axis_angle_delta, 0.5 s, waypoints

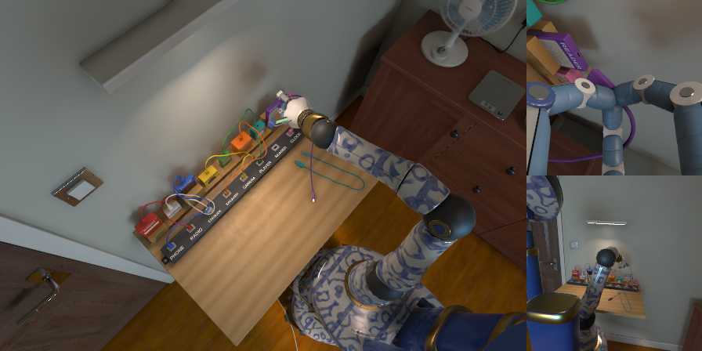R 630 -183 240, 79 -32 -52, 18 -69 70, 0, tips 0 -7 131, 8 3 134, -8 3 134. Base. Camera 276 297 1052, 26 -29 -92, -73 -68 0

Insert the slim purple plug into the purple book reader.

position: 5.9 -3.1 -4.2; rotation: -0.62 0.15 0.77 48.7; gripper: 2.0; thumb: 0.0 1.6 -1.4; index: -2.7 -1.4 -3.0; middle: 2.8 -1.4 -3.0
base: 0.0 0.0 0.0
